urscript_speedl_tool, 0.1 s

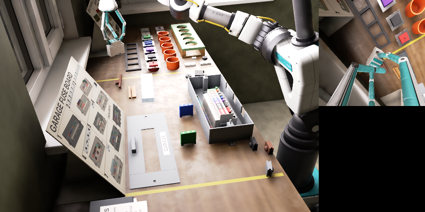R -252 501 1335, 1 100 -1, 56 -1 -83, 54, tips 0 39 172, 27 13 201, -27 14 201. Base. Camera 666, -3 56 83, 100 6 0

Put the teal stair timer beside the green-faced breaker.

speedl(in_tool([0.005, 0.021, -0.002, 0.03, 0.00, 0.00]), a=5)
rq_move(198)
set_thumb([0.000, 0.000, 0.000])
set_index([0.000, 0.000, 0.000])
set_middle([0.000, 0.000, 0.000])
set_base([-0.215, 0.122, -0.01])
